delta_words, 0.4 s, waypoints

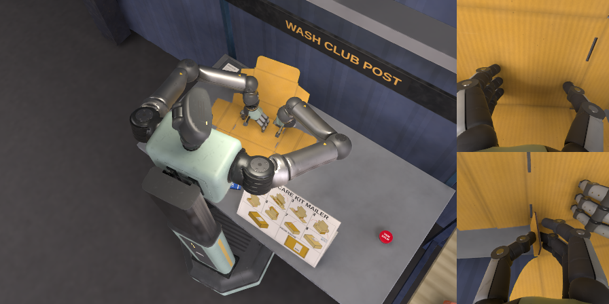R 83 1795 1021, 3 94 33, -89 -12 43, 0, tips 0 -2 143, 23 23 147, 0 13 143, -23 23 146. L -75 1845 1068, 1 100 -1, -87 1 49, 104, tips 0 62 144, 23 -61 147, 0 -60 147, -23 -60 147. Base. Camera 1864, -10 89 44, 99 11 0

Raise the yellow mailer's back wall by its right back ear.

R right 12 up 5 away 15 tipnear 2 ccw 1 tipleft 4t500515492i500500500m500480490r500500500 L left 2 down 13 near 1 tipaway 0 close 2t500496502i500502500m500498500r500501500 B500500500
